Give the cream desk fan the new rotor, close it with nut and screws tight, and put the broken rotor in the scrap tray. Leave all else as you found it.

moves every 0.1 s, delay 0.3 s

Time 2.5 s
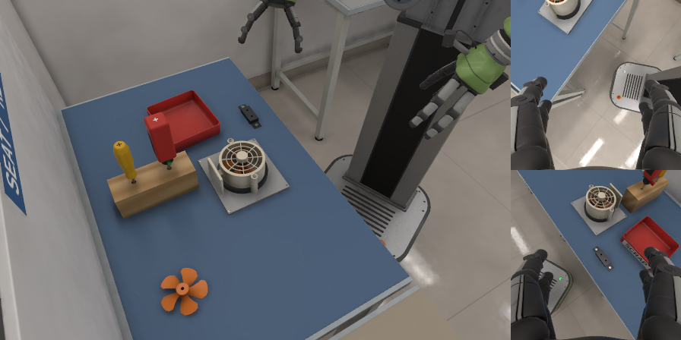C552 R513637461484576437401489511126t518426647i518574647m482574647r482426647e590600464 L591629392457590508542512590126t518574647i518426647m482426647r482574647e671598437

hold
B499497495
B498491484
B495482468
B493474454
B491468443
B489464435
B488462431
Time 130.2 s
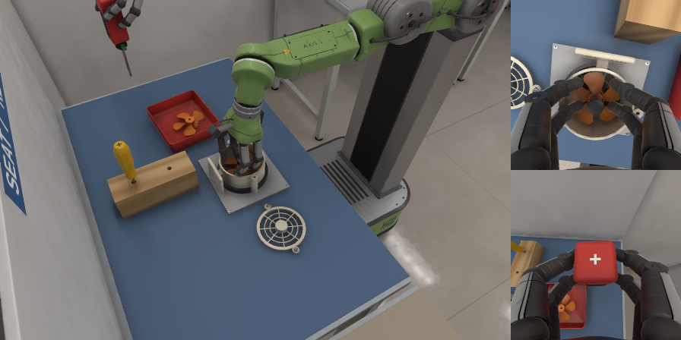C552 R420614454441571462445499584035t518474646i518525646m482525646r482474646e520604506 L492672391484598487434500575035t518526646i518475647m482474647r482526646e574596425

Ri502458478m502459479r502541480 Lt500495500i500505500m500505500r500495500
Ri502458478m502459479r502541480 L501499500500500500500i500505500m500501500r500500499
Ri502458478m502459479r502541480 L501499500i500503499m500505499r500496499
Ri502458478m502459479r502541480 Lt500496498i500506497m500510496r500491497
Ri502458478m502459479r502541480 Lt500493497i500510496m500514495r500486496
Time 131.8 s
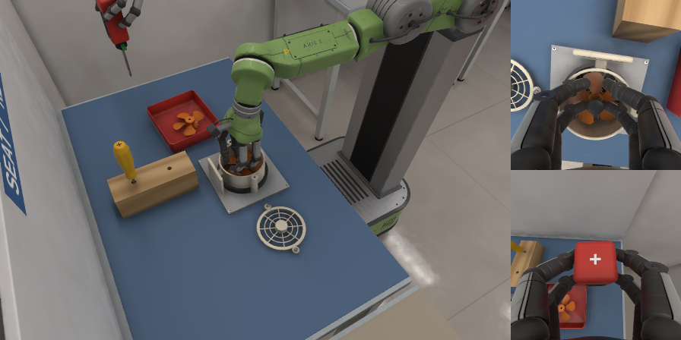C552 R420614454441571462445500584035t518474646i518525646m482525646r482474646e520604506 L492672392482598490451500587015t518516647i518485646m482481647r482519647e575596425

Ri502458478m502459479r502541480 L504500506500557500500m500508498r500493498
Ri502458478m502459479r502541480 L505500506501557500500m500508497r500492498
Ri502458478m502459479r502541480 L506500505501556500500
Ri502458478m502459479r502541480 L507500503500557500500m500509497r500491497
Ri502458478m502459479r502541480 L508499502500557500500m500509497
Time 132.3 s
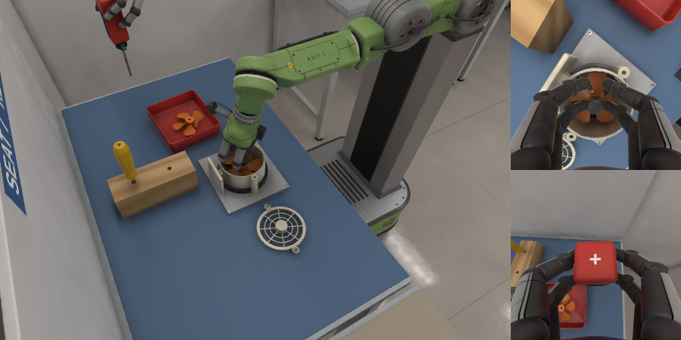C552 R420614454441571462445500584035t518474646i518525646m482525646r482474646e520604506 L492672396481598509543500590015t518516647i518485646m482482648r482518648e573598421

Ri502458478m502459479r502541480 L508499501500557500500m500510497r500490497
Ri502458478m502459479r502541480 L507499500500557500500r500490496
Ri502458478m502459479r502541480 L507499498500556500500m500510496
Ri502458478m502459479r502541480 L507499497500556500500m500511496r500489496
Ri502458478m502459479r502541480 L506499496500557500500r500489496
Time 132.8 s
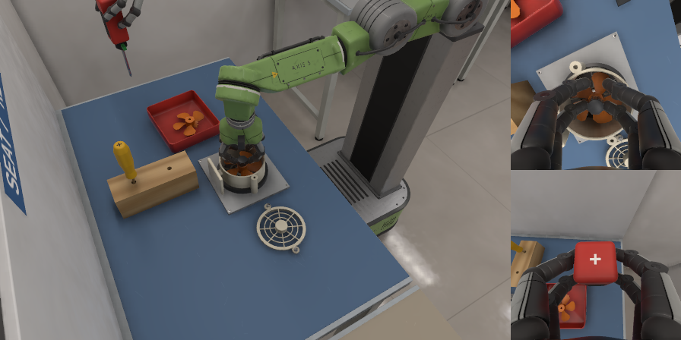C552 R420614454441571462445499584035t518474646i518525646m482525646r482474646e521604506 L496672398501598521600500493015t518516647i518485646m482482647r482518648e564597417

Ri502458478m502459479r502541480 L505499495500557500500m500512496
Ri502458478m502459479r502541480 L504499494500557501500r500488496
Ri502458478m502459479r502541480 L502499494500556501500
Ri502458478m502459479r502541480 L501499494500556500500m500513495r500487495
Ri502458478m502459479r502541480 L499499494500557500500
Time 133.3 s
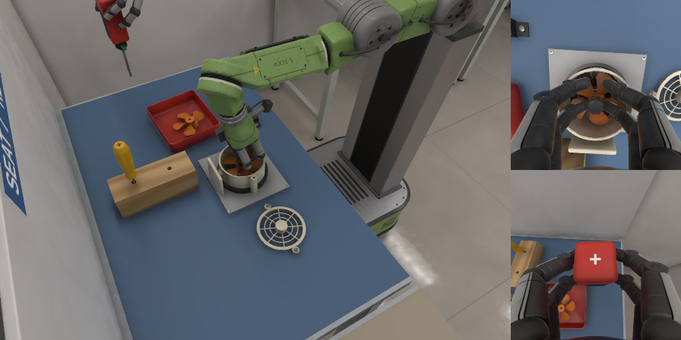C552 R420614454441571462445499584035t518474646i518525646m482525646r482474646e521604506 L499672396518598511551500414015t518516647i518485646m482482647r482518647e559600418

Ri502458478m502459479r502541480 L498499495500557501500m500514495
Ri502458478m502459479r502541480 L497499496500557501500r500486495
Ri502458478m502459479r502541480 L496499497500557500500m500515495
Ri502458478m502459479r502541480 L495499498499556500500t500501500i500498500m500513495r500487495
Ri502458478m502459479r502541480 L497499499499540501500t500507500i500493500m500507495r500493496
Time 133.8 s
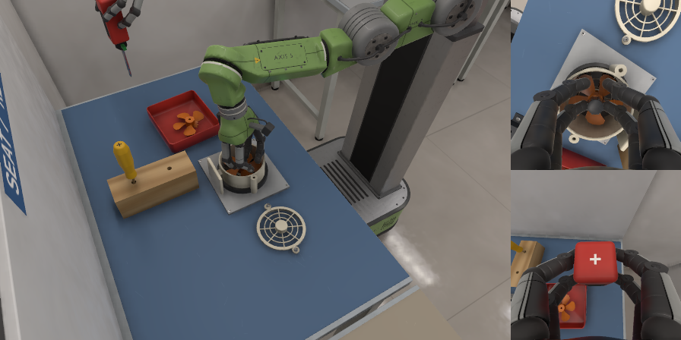C552 R420614454441571462445500584035t518474646i518525646m482525646r482474646e521604506 L499672391518598490448501415015t518516647i518485646m482482647r482517647e562608423

Ri502458478m502459479r502541480 L500499500500517501500t500510500i500490500m500503496r500497496
Ri502458478m502459479r502541480 Lt500508500m500502496r500499496e497518498
Ri502458478m502459479r502541480 Lm500501497r500500497
Ri502458478m502459479r502541480 Lm500500499r500500499e495517498
Ri502458478m502459479r502541480 Li500498500m500499500r500501500e495516498
